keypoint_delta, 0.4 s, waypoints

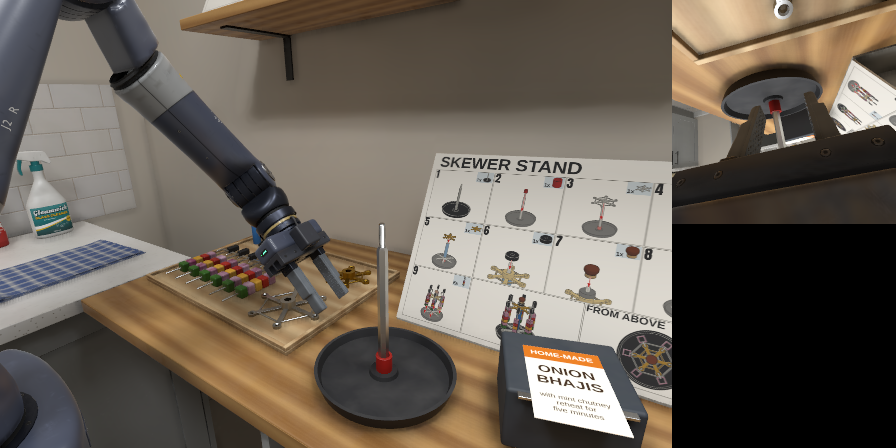R -24 281 525, 55 73 -40, 59 0 81, 46. Base. Camera 1272, -1 30 95, 100 5 0

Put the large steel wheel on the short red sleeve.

R407520562553501555499501578 B500500500
